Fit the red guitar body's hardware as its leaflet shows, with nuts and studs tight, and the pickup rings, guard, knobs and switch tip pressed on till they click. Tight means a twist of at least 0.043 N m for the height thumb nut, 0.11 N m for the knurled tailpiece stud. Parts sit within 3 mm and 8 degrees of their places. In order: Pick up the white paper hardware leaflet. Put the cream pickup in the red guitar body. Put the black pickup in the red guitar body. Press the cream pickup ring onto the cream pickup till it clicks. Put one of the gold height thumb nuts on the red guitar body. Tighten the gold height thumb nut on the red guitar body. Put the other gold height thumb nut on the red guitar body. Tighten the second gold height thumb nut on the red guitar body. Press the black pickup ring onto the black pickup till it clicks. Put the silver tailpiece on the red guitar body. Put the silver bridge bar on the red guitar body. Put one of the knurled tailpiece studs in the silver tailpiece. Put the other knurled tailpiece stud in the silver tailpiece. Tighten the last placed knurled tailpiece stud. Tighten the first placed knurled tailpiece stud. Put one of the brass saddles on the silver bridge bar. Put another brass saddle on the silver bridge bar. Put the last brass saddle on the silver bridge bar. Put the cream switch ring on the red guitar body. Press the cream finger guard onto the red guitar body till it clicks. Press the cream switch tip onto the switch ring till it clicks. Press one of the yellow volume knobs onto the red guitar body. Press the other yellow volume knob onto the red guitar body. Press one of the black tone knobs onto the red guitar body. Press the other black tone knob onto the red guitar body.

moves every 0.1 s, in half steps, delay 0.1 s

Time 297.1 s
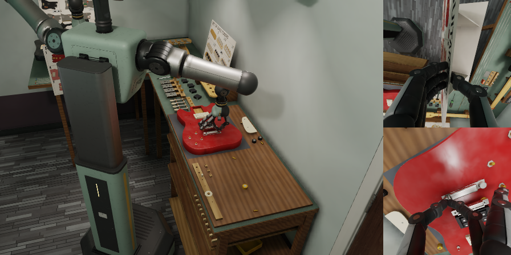C536 R543759610500600500402500519000t500492644i523595635m500507646r477600631e556656545 L350681702497600506459493591000t500509644i523494646m500494646r477494646e299601649

R502502499501614502500
R502502499503612501500
R501502497500612500500
R501502497500610500500
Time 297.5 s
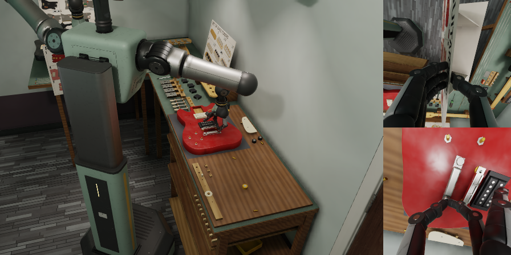C536 R543759611500600500439500579000t500492644i523595635m500507646r477600631e556657545 L350681702497600506459493591000t500509644i523494646m500494646r477494646e299601649

R502502496500612500500e501502504
R501502494501614502500
R499502496501612502500
R499502496501612502500
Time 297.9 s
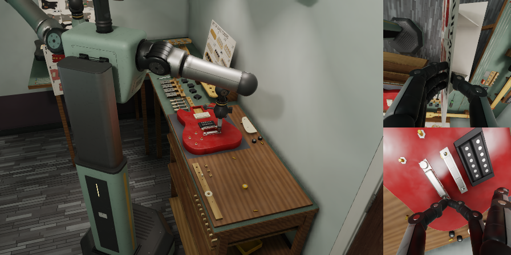C536 R543759611500600500527500596000t500492644i523595635m500507646r477600631e556657545 L351681702497600506459493591000t500509644i523494646m500494646r477494646e299601649

R498502497500612500500
R498502497500604500500
R499502498500566500500
R499502498502526499500
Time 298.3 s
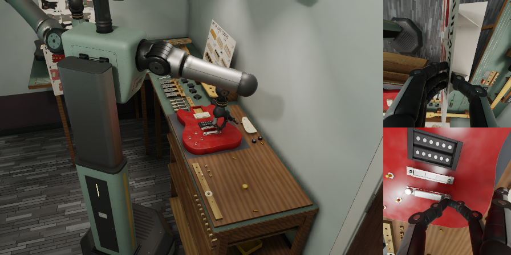C536 R544759610500600500584500555000t500492644i523595635m500507646r477600631e555658545 L351681702497600506459493591000t500509644i523494646m500494646r477494646e299601649

hold
hold
R500496500
R500492500500492500500
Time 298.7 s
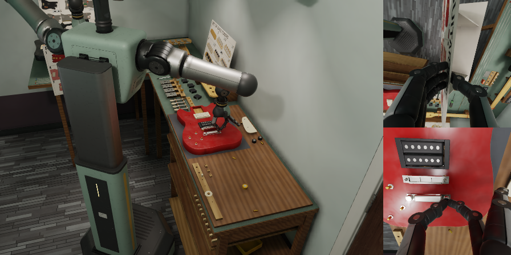C536 R544759610501600500593499537000t500492644i523595635m500507646r477600631e555657544 L350681702497600506459493591000t500509644i523494646m500494646r477494646e299601649

R499492498500450500500
R497492499500406500500
R497494499500386500500
R499498498499384498500
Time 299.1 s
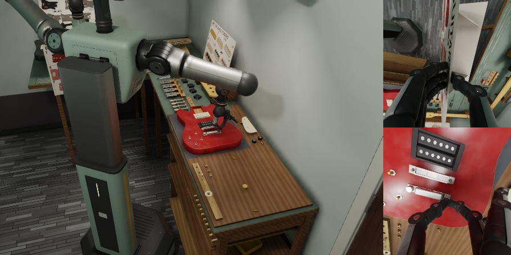C536 R543758611500600500574499567000t500492645i523595635m500507646r477600631e556657544 L351681702497600506459493591000t500509644i523494646m500494646r477494646e299601649

R498500497499382498500
R496500498498380501500
R499498498498382501500
R499498498499382498500
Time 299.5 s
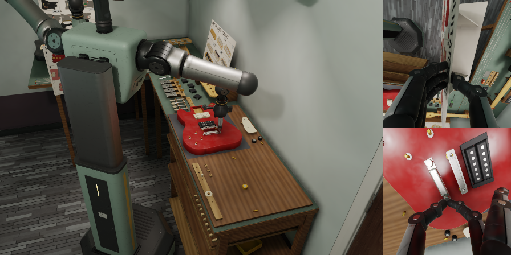C536 R543758611500600500496500600000t500492645i523595635m500507646r477600631e556656545 L351681702497600506459493591000t500509644i523494646m500494646r477494646e299601649

R498498497499384498500
R498498497500382500500
R498500497500384500500
R498500497500382500500
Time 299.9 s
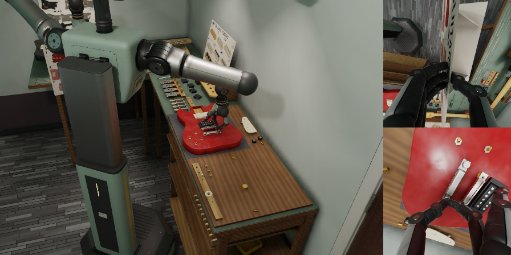C536 R543758611500600500420500560000t500492645i523595635m500507646r477600631e556656545 L351681702497600506459493591000t500509644i523494646m500494646r477494646e299601649

R499498496500380500500
R501498497500382500500
R501498497499380498500
R498500497499382498500
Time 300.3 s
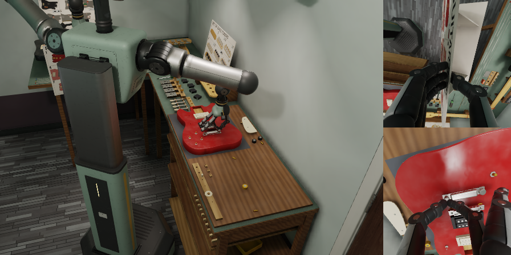C536 R543758610500600500403500476000t500492645i523595635m500507646r477600631e556655545 L351681702497600506459493591000t500509644i523494646m500494646r477494646e299601649

R499500496500382500500
R501498497500384500500
R501498497500382500500
R501498497500382500500
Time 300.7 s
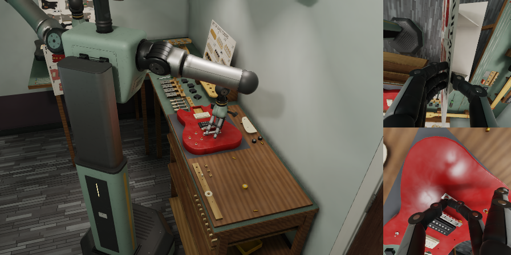C536 R543758610500600500456500410000t500492645i523595635m500507646r477600631e556655545 L351681702497600506459493591000t500509644i523494646m500494646r477494646e299601649

R502498499500384500500
R502500499500380500500
R499500498500382500500
R499498498499384498500
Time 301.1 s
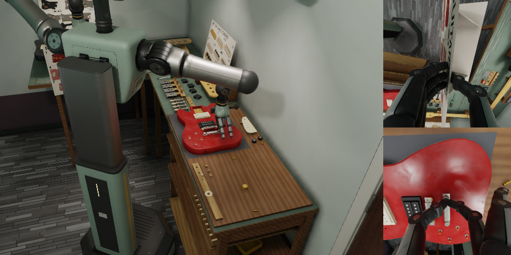C536 R543758610500600500542500409000t500492645i523595635m500507646r477600631e556655545 L351681702497600506459493591000t500509644i523494646m500494646r477494646e299601649

R500498500499384498500
R500500500500392500500
R500506500500432500500
R499510498500482500500
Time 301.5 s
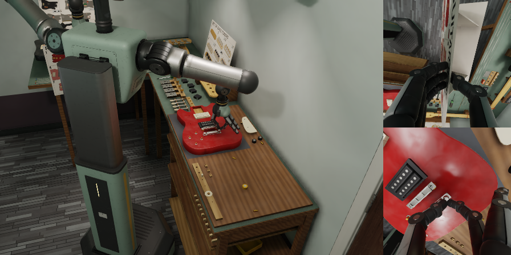C536 R543758610500600500596500472000t500492645i523595635m500507646r477600631e556655545 L351681702497600506459493591000t500509644i523494646m500494646r477494646e299601649

R498508497501544502500e501500504
R499504496503594501500e501494502
R499502496502614499500
R499502496500620500500
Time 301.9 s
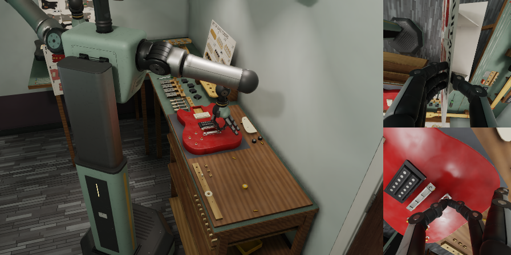C536 R543759610500600500587500450000t500492644i523595635m500507646r477600631e556654545 L350681702497600506459493591000t500509644i523494646m500494646r477494646e299601649

R499502498500622500500
R499502498500622500500
R499502498501620502500
R498502497501622502500
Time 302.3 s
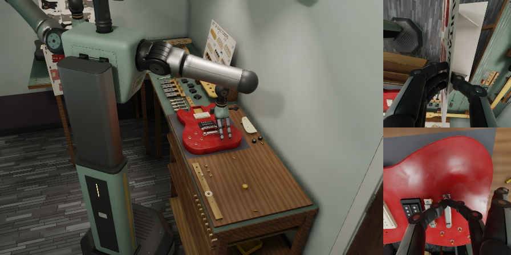C536 R543759610500600500517500401000t500492644i523595635m500507646r477600631e556655545 L350681702497600506459493591000t500509644i523494646m500494646r477494646e299601649

R499502498500622500500
R499502498500618500500
R499502498500622500500
R501502497500622500500
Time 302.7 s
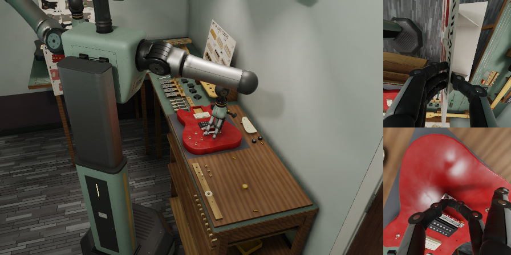C536 R543759610500600500443500418000t500492644i523595635m500507646r477600631e556656545 L350681702497600506459493591000t500509644i523494646m500494646r477494646e299601649

R501502497500620500500
R501502497500622500500
R501502497500620500500
R501502497500620500500
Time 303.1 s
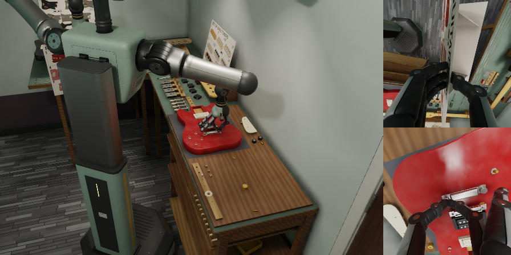C536 R543759611500600500400500504000t500492644i523595635m500507646r477600631e556657545 L350681702497600506459493591000t500509644i523494646m500494646r477494646e299601649

R502502499503620501500
R502502499503620501500
R502502496500620500500
R502502496500622500500
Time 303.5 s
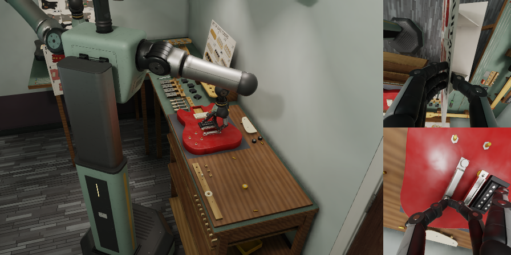C536 R543759611500600501439500579000t500492644i523595635m500507646r477600631e556657545 L350681702497600506459493591000t500509644i523494646m500494646r477494646e299601649

R502502496500622500500
R501502497501622502500
R501502497501620502500
R499502496501620502500
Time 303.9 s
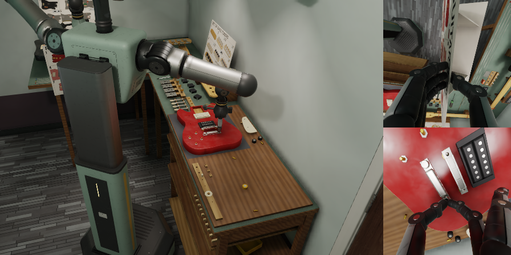C536 R543759611500600500524500597000t500492644i523595635m500507646r477600631e555658545 L351681702497600506459493591000t500509644i523494646m500494646r477494646e299601649

R499504496500622500500
R499504496500612500500
R501502497502574499500
hold
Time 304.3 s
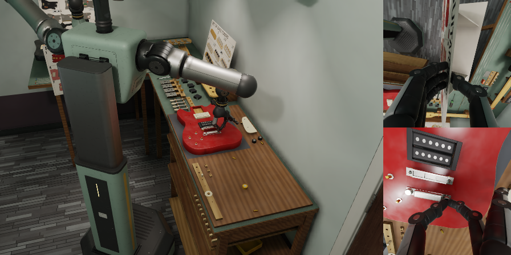C536 R543759610500600500589500545000t500492644i523595635m500507646r477600631e555659544 L351681702497600506459493591000t500509644i523494646m500494646r477494646e299601649

R499502498500506500500
hold
hold
R499498498
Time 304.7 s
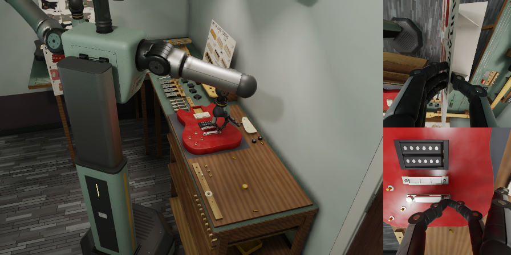C536 R543759610500600500594500535000t500492644i523595635m500507646r477600631e555659544 L351681702497600506459493591000t500509644i523494646m500494646r477494646e299601649

R499492498500492500500
R499490498500452500500
R499492498500408500500
R499496498500386500500e503490505
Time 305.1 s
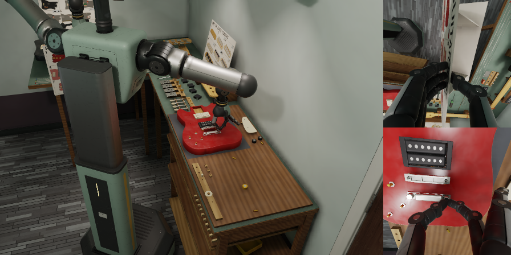C536 R543758611500600500588500548000t500492644i523595635m500507646r477600631e555658544 L351681702497600506459493591000t500509644i523494646m500494646r477494646e299601649

R497498499500384500500
R497498499500382500500
R498500497500384500500
R499498498499384498500
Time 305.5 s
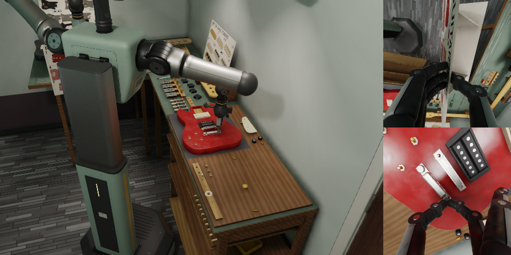C536 R543758611500600500520500598000t500492645i523595635m500507646r477600631e556657545 L351681702497600506459493591000t500509644i523494646m500494646r477494646e299601649

R499498498499382498500
R498500497500382500500
R498500497500382500500
R498498497500382500500
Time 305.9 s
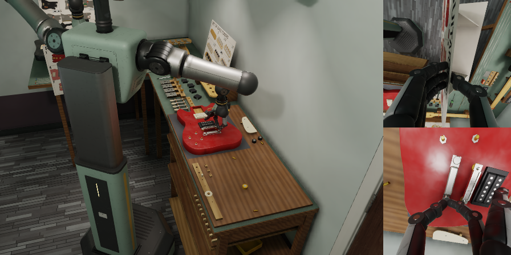C536 R543758611500600500437500577000t500492645i523595635m500507646r477600631e556656545 L351681702497600506459493591000t500509644i523494646m500494646r477494646e299601649

R499498496500380500500
R501498497499384498500
R501500497499382498500
R498500497500384500500
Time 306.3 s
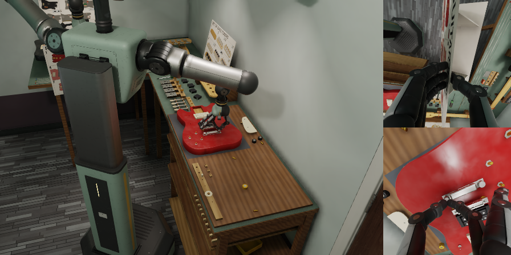C536 R543758610500600500401500511000t500492645i523595635m500507646r477600631e556656545 L351681702497600506459493591000t500509644i523494646m500494646r477494646e299601649

R499498496500382500500
R501498497500380500500
R501500497500382500500
R501500497500380500500
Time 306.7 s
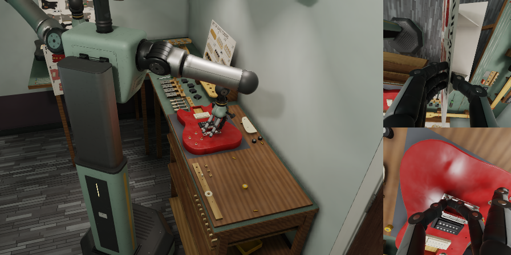C536 R543758610500600500436500423000t500492645i523595635m500507646r477600631e556655545 L351681702497600506459493591000t500509644i523494646m500494646r477494646e299601649

R501498497499382498500
R501498497499380498500
R499498498500382500500
R500498500500382500500
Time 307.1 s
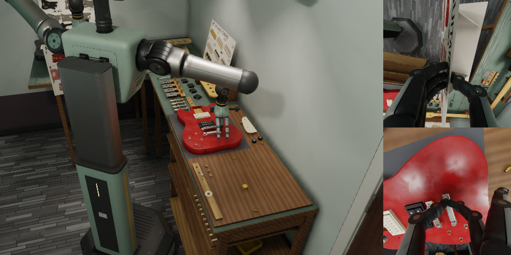C536 R543758610500600500520500402000t500492645i523595635m500507646r477600631e556655545 L351681702497600506459493591000t500509644i523494646m500494646r477494646e299601649

R500498500500384500500
R500500500500384500500
R502500499500388500500
R499506498500430500500
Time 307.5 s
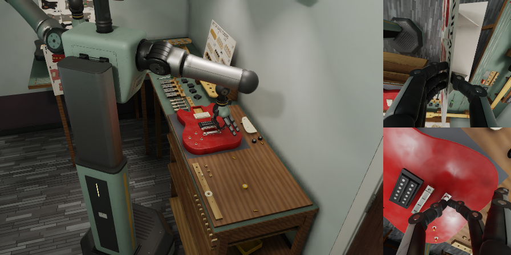C536 R543758610500600500588500453000t500492645i523595635m500507646r477600631e556655545 L351681702497600506459493591000t500509644i523494646m500494646r477494646e299601649

R498512497500484500500
R498508497500546500500
R499504496500594500500
R501504497502614499500
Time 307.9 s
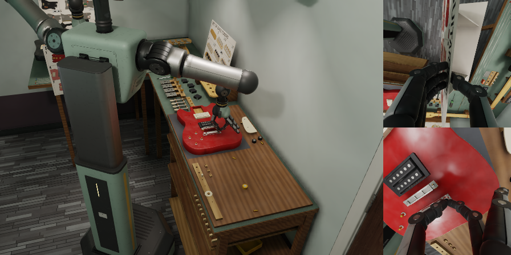C536 R543759610500600500595500468000t500492644i523595635m500507646r477600631e556655545 L350681702497600506459493591000t500509644i523494646m500494646r477494646e299601649

R501504497502622499500
R501504497500620500500
R501502497501618502500
R501502497500620500500
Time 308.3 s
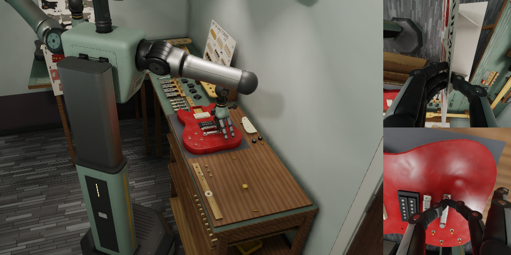C536 R543759610500600500537500407000t500492644i523595635m500507646r477600631e556656545 L350681702497600506459493591000t500509644i523494646m500494646r477494646e299601649

R501504497500620500500
R499504498500620500500
R499502498500620500500e502500506
R501502497500618500500
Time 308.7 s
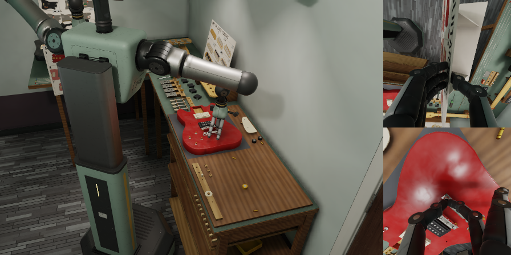C536 R543759610500600500451500413000t500492644i523595635m500507646r477600631e556656545 L350681702497600506459493591000t500509644i523494646m500494646r477494646e299601649

R501502497500620500500
R501502497500620500500
R501504497502622499500
R501502497502622499500
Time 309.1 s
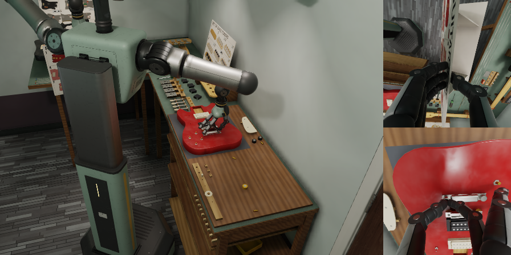C536 R543759610500600500402500482000t500492644i523595635m500507646r477600631e556656545 L350681702497600506459493591000t500509644i523494646m500494646r477494646e299601649

R501502497501620502500
R502504499501622502500
R502504499500618500500
R502502499500620500500
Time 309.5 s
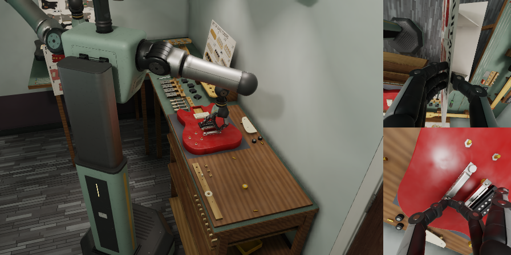C536 R543760611500600500424500565000t500492644i523595635m500507646r477600631e556657545 L350681702497600506459493591000t500509644i523494646m500494646r477494646e299601649

R503502498501622502500
R502504496501622502500
R502504496502620499500
R499502496500620500500
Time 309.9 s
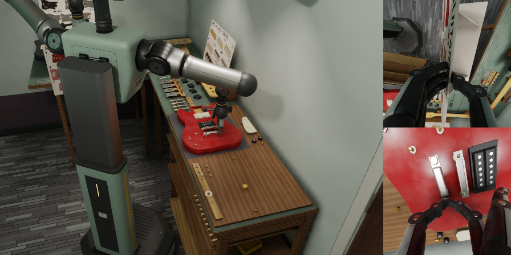C536 R543760611500600500491500600000t500492644i523595635m500507646r477600631e556658545 L351681702497600506459493591000t500509644i523494646m500494646r477494646e299601649

R499502496501622502500
R501504497501620502500
R501504494500612500500
R499502496500570500500
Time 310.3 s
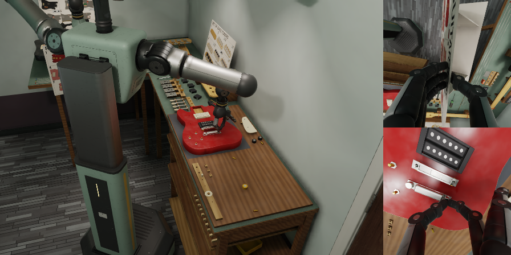C536 R543760611500600500579500561000t500492644i523595635m500507646r477600631e555658544 L351681702497600506459493591000t500509644i523494646m500494646r477494646e299601649

R501502497500528500500
hold
hold
R501498497
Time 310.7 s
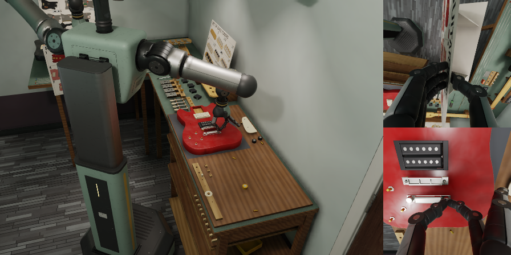C536 R543760611500600500594500534000t500492644i523595635m500507646r477600631e555659544 L351681702497600506459493591000t500509644i523494646m500494646r477494646e299601649

R501492497502492499500
R499492498501452497500
R499494498499408498500
R497496499498386501500
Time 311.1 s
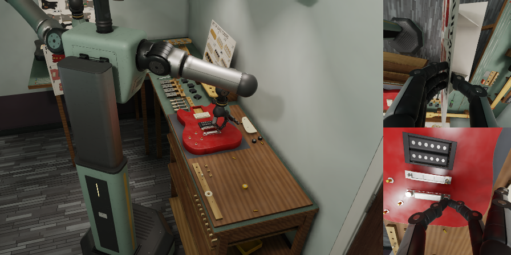C536 R543759611501600500583499556000t500492644i523595635m500507646r477600631e555658544 L351681702497600506459493591000t500509644i523494646m500494646r477494646e299601649

R497496499500384500500
R497498499500384500500
R499498498499382498500
R498500497499380498500
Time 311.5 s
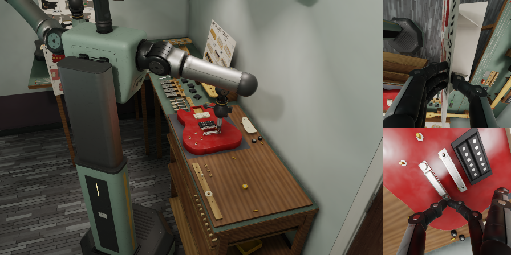C536 R543758611500600500511500599000t500492644i523595635m500507646r477600631e555657544 L351681702497600506459493591000t500509644i523494646m500494646r477494646e299601649

R498500497500378500500
R498498497500384500500
R498498497500382500500
R498500497499382498500
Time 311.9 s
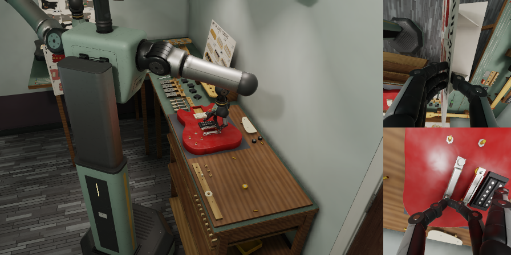C536 R543758611500600500437500578000t500492644i523595635m500507646r477600631e556657544 L351681702497600506459493591000t500509644i523494646m500494646r477494646e299601649

R499500496499380498500
R499498496500382500500
R501498497500382500500
R501498497499380498500
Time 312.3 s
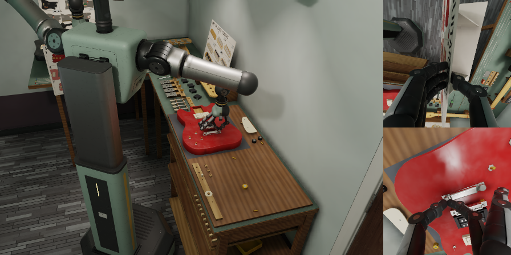C536 R543758610500600500401500490000t500492644i523595635m500507646r477600631e556656544 L351681702497600506459493591000t500509644i523494646m500494646r477494646e299601649

R501498497499382498500
R501500497500384500500
R501500497500382500500
R501498497500382500500
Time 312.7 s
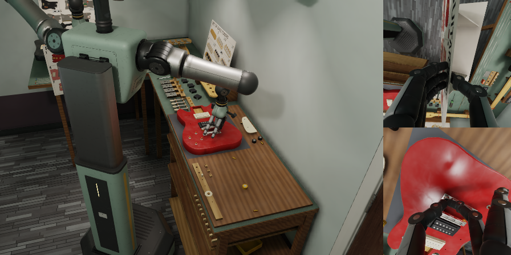C536 R543758610500600500445500416000t500492644i523595635m500507646r477600631e556656544 L351681702497600506459493591000t500509644i523494646m500494646r477494646e299601649

R501498497500382500500
R501498497499380498500
R499500498499380498500
R499500498500384500500
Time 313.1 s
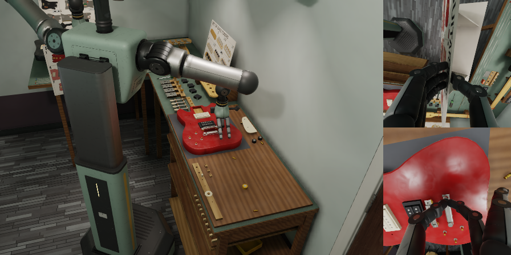C536 R543758610501600500530500405000t500492644i523595635m500507646r477600631e556655545 L351681702497600506459493591000t500509644i523494646m500494646r477494646e299601649

R500498500500382500500
R500498500500384500500
R499500498500390500500
R499506498500428500500
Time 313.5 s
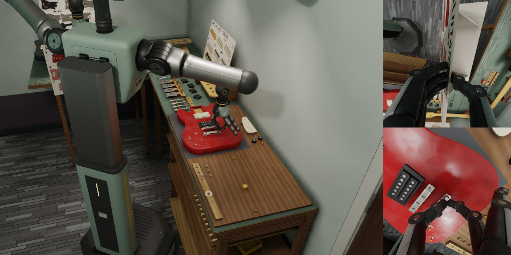C536 R543758610500600500592500462000t500492644i523595635m500507646r477600631e556655545 L351681702497600506459493591000t500509644i523494646m500494646r477494646e299601649

R499510498500482500500
R499508498500546500500
R499504496500594500500
R499504496500616500500e502496503
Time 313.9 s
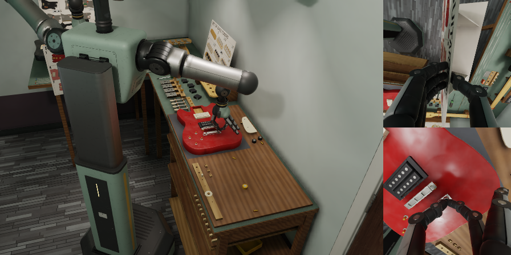C536 R543760610500600500591500459000t500492644i523595635m500507646r477600631e556656545 L350681702497600506459493591000t500509644i523494646m500494646r477494646e299601649

R499504496500620500500
R501504497502620499500
R501504497502622499500
R501504497500620500500
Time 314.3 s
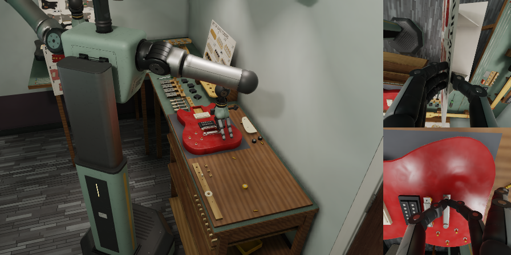C536 R543760610500600500527500404000t500492644i523595635m500507646r477600631e556655545 L350681702497600506459493591000t500509644i523494646m500494646r477494646e299601649

R501504497501622502500
R501504497501620502500
R501504497500620500500
R501502497500620500500
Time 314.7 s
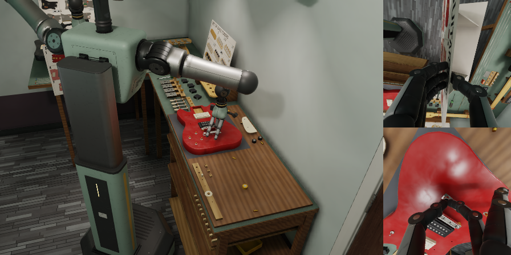C536 R543760610500600501442500419000t500492644i523595635m500507646r477600631e556655545 L350681702497600506459493591000t500509644i523494646m500494646r477494646e299601649

R501502497500620500500
R501504497500622500500
R501504497500622500500
R501502497501622502500
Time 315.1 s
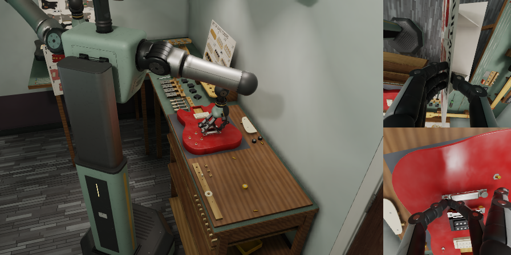C536 R543760611501600500400501493000t500492644i523595635m500507646r477600631e556657545 L350681702497600506459493591000t500509644i523494646m500494646r477494646e299601649

R501502497501622502500
R502504496501620502500
R502504496500618500500
R501502497500620500500
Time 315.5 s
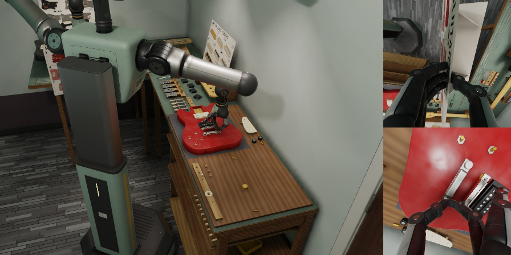C536 R543760611500600501432500574000t500492644i523595635m500508646r477600631e556657545 L350681702497600506459493591000t500509644i523494646m500494646r477494646e299601649

R501502497501620502500
R502504496501620502500
R502504496501620502500
R499504496500620500500
